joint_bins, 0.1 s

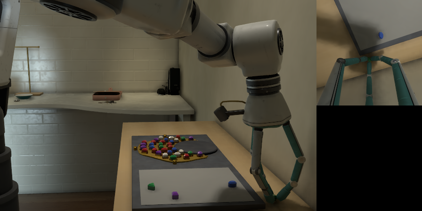R joints 84 34 -99 96 73 -72 16, 655 -123 18, 15 2 -99, 64 76 11, 11, tips 0 -12 199, 10 6 200, -9 6 199. Torso joints 336. Base. Camera 468 -741 301, -6 98 -17, 100 6 0

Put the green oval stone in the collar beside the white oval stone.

130 127 128 129 130 126 122 0 128 128 128 128 128 128 128 128 128 128 128 128 128
